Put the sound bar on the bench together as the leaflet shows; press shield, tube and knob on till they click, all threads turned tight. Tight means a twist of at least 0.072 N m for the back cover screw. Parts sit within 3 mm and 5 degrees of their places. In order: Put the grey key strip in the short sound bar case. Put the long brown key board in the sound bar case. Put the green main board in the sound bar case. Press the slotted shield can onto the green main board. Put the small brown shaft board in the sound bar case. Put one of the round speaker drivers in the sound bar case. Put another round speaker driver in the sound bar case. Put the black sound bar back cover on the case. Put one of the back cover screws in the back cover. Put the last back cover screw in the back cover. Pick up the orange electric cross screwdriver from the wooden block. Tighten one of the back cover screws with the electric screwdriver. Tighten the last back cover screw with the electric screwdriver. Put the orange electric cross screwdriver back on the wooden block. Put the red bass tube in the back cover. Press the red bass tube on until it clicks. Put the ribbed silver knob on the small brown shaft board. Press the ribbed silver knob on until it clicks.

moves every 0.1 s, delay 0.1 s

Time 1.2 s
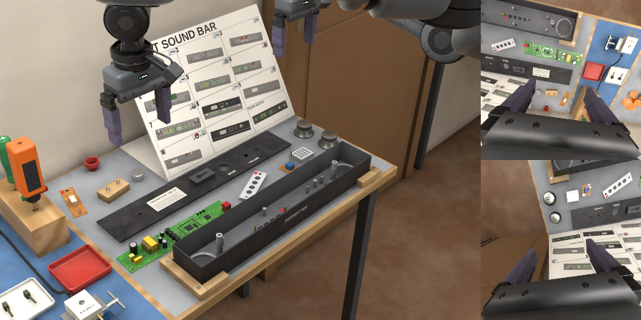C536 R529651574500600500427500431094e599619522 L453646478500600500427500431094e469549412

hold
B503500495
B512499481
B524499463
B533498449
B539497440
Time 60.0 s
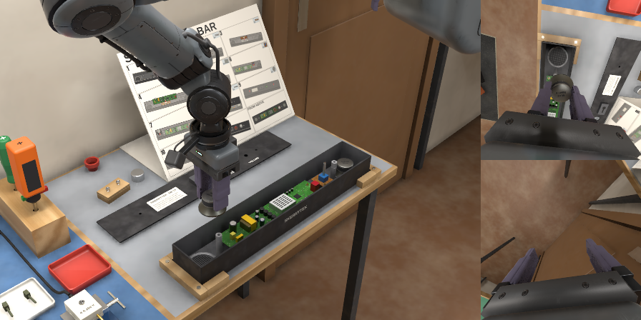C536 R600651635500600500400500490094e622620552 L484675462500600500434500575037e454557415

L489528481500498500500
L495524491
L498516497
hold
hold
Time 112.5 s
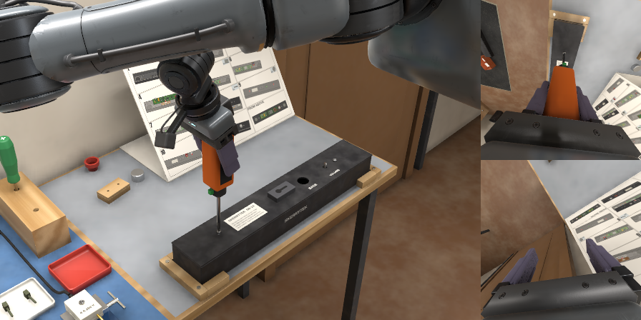C536 R538652598500600500407500463094e583620524 L490654464522596519434501575046e441567389

hold
L500507500
hold
hold
L501507499
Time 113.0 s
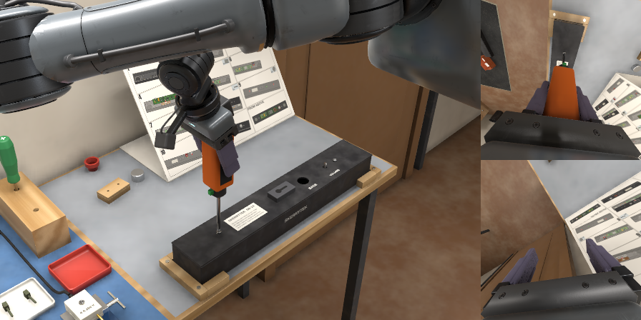C536 R537651598500600500407500463094e583620524 L490654464523596519434501575046e441567389

hold
hold
L500507500
hold
hold
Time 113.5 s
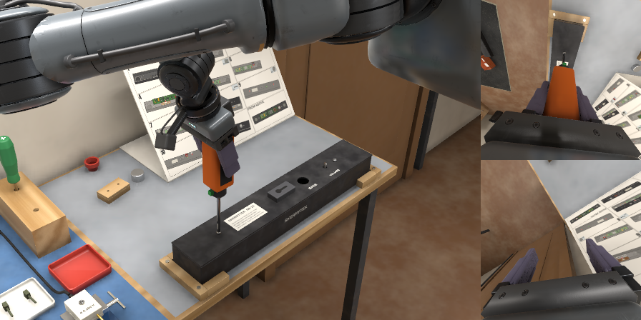C536 R537651598500600500407500463094e583620524 L490654464522596519434501575046e441567389

hold
hold
L501507499
hold
hold
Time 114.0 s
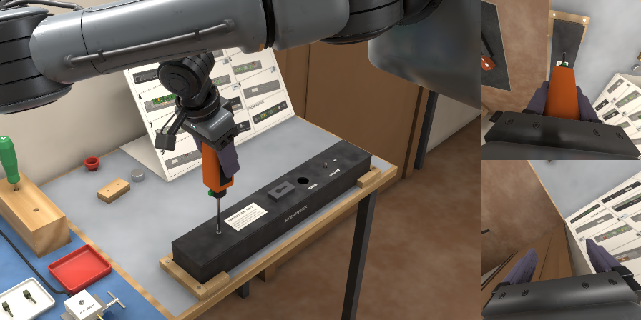C536 R537651598500600500407500463094e583620524 L490655464522596519434501575046e441567389

hold
L500507500
hold
hold
hold
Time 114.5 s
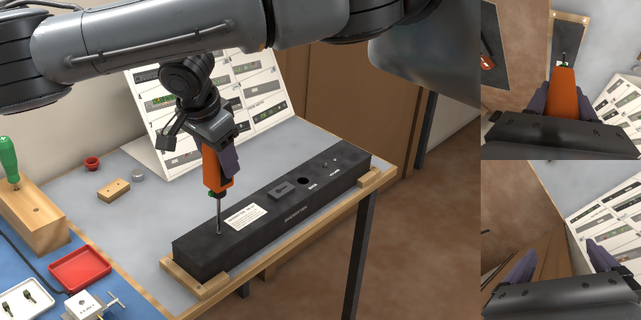C536 R538651598500600500407500463094e583620524 L490655464522596519433501575046e441567389

hold
hold
hold
hold
hold
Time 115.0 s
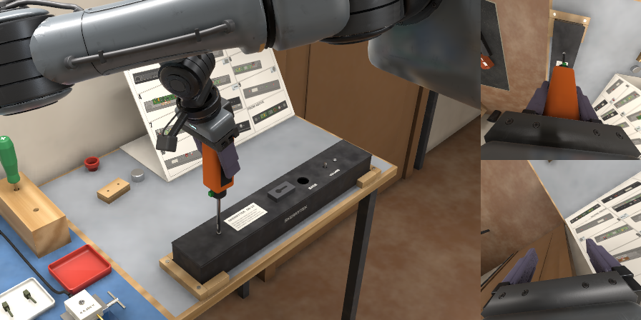C536 R538651598500600500407500463094e583620524 L490655464522596519433501574046e441567389

hold
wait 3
L501505499501500501500
L501504500501498501500
L500503500500496500500
L500501500500495500500
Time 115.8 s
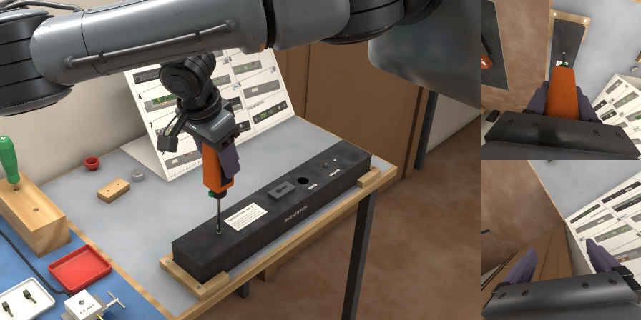C536 R538651598500600500407500463094e583620524 L490655464521596520431500573046e441567388

L500500500501495500500
L500498500500496500500
L500492500500498500500
L498485500
L491481501
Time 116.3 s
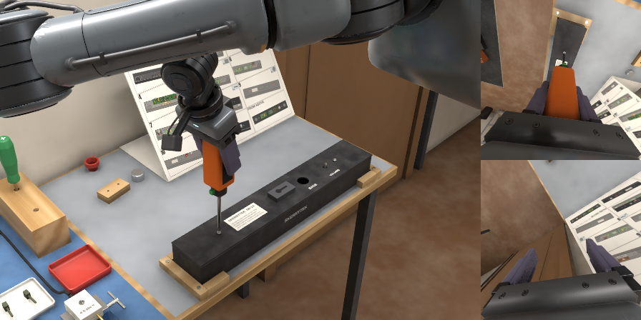C536 R538651598500600500407500463094e583620524 L490653464520596521427500568046e441567387

L482481503
L469488506500501500500
L457495507500502500500
L451499507
L450499508500501500500e499492500
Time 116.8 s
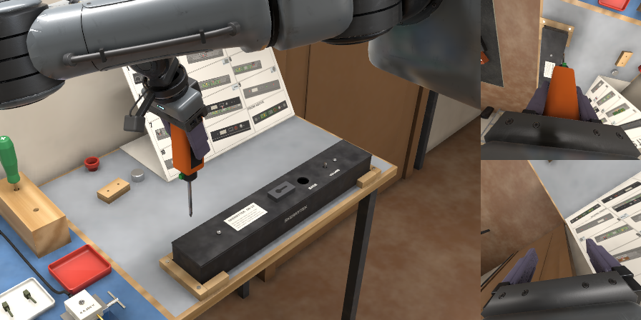C536 R538651598500600500407500463094e583620524 L474647467521596521428500570046e441562384

L450499508500502501500
L449498509
L450498508500501500500
L450499508500502500500
L450499508
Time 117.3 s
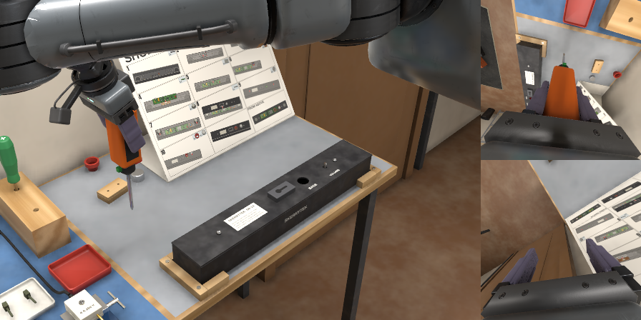C536 R538651598500600500407500463094e583620524 L446646471522595520430501572046e440560386

L450499507500501501500
L450498507500502501500
L450498508e497494530
L449499509500501500500e498494538
L450499508500501500500
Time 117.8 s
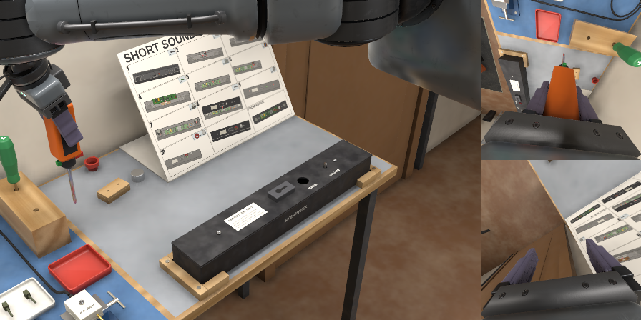C536 R538651598500600500407500463094e583620524 L419646476522595520433500574046e439558399

L457500506500501501500
L466501505500501501500
L480506503
L491510501
L497508499
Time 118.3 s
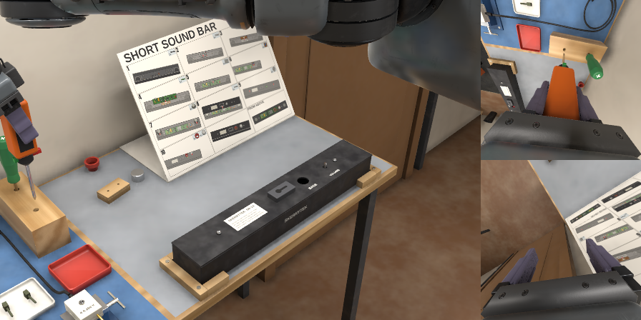C536 R538651598500600500407500463094e583620524 L401648479523595520434500575046e441558420

hold
hold
L500499500
hold
L500502500
L500504500
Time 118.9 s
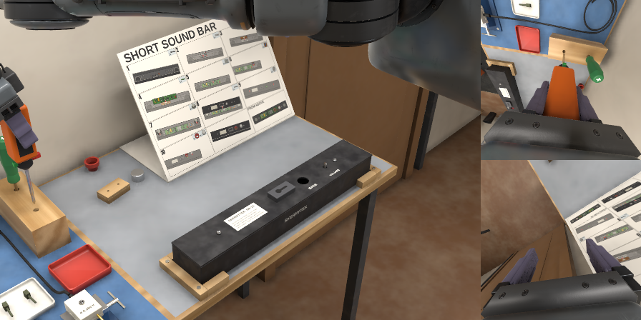C536 R538651598500600500407500463094e583620524 L401649478523595520434500575046e442560422

L500504500
L500505500
L500508499
L500511499
L500518500
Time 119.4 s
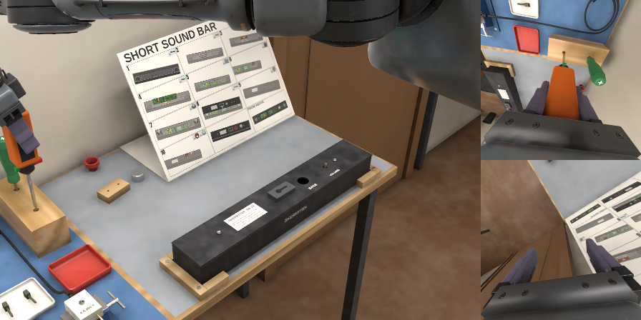C536 R538651598500600500407500463094e583620524 L401653478523595520434500575046e442562423

L500526501
L500528500
L500525500
L500518500
L500510501
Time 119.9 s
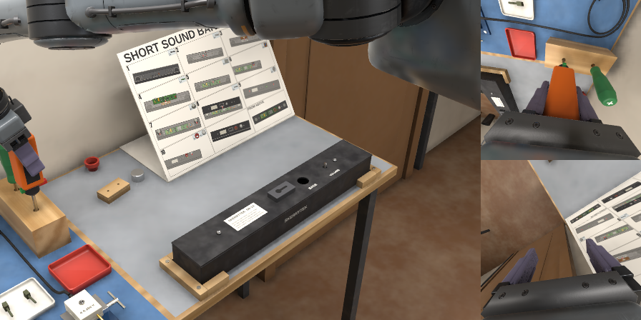C536 R538651598500600500407500463094e583620524 L401666478523595520434500575046e445570429

L499503501
L500500500
L500499500
hold
L500500500500500500516
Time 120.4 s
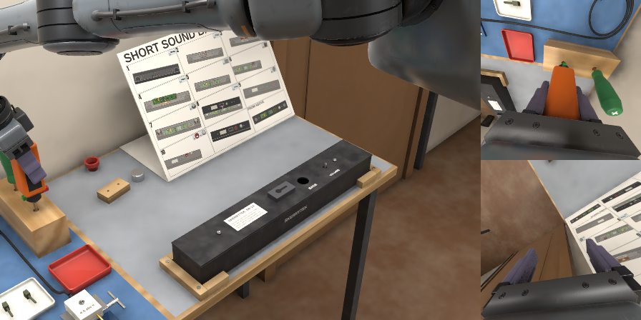C536 R538651598500600500407500463094e583620524 L401669478522596519434500575046e447572431

hold
hold
hold
hold
L500500500
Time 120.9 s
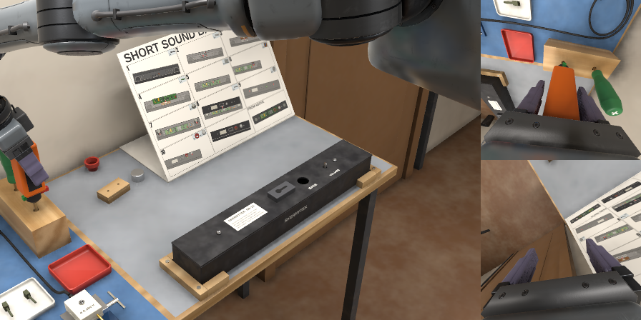C536 R538651598500600500407500463094e583620524 L401669478522596519434500575062e447572431

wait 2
L500492500
L500482500
L499468500
L500457499
L500452498500497500500
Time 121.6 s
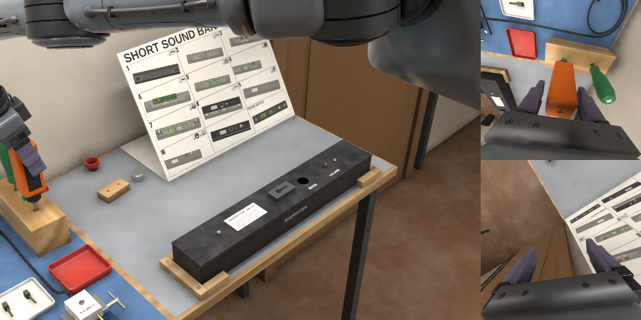C536 R538651598500600500407500463094e583620524 L401661479522596520434500575062e444567426

L501455496500492500500
L501466492500485499500
L501478489500477499500e495491458
L502490487500471499500
L501498485500468500484
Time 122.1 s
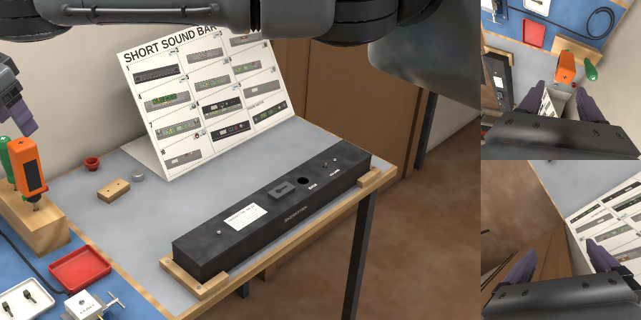C536 R538651598500600500407500463094e583620524 L401640475517596524419500558062e439557407

L501503484500466500500
L501503483501466500500
L501504483501466500500
L501504483500466499500
L501504483500466499500
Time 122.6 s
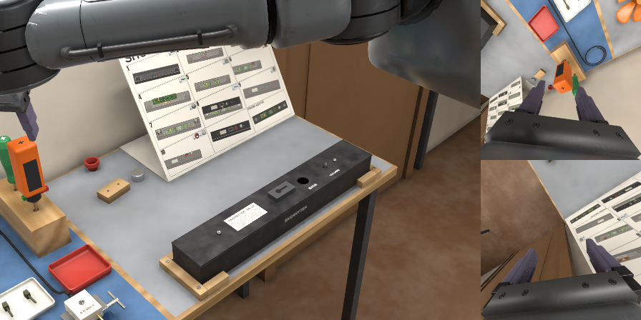C536 R538651598500600500407500463094e583620524 L401641466499595530400499498053e441560385

L500503482500466500500
L501504481500466500500e504498485
L501504482500466500500
L501503482500467500500
L501503482500469499500
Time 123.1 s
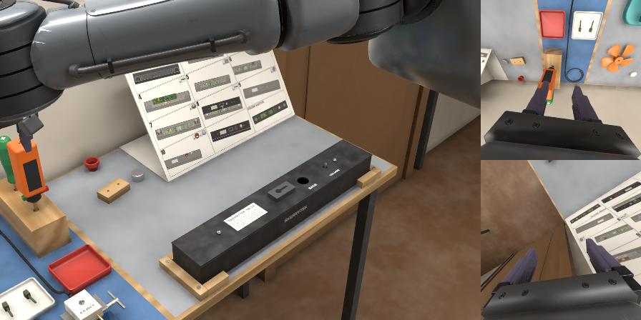C536 R538651598500600500407500463094e583620524 L402643456481595523422500438046e443560375

L501502487500476499500
L501502492500485500500
L501501496500493500500
hold
hold
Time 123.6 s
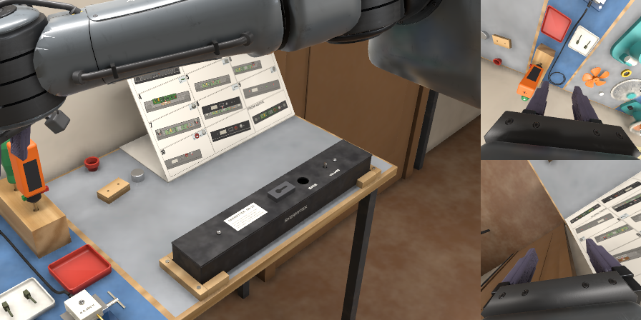C536 R538651598500600500407500463094e583620524 L402644450474596515450500413046e444561373

hold
B503498495
B510492482
B519485465
B527478450
